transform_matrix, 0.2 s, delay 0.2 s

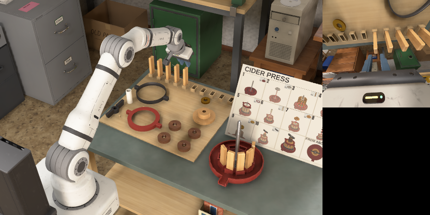R 835 -12 148, 46 -1 -89, 2 100 0, 23. Base. Camera -603 -826 1303, 63 42 -65, 52 -85 -5
matrix: -0.890 0.025 0.456 0.835 0.022 1.000 -0.011 -0.012 -0.456 0.000 -0.890 0.148; gripper: 0.023
base: 0.000 0.000 0.000

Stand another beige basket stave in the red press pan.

matrix: -0.890 0.025 0.456 0.835 0.022 1.000 -0.011 -0.012 -0.456 0.001 -0.890 0.130
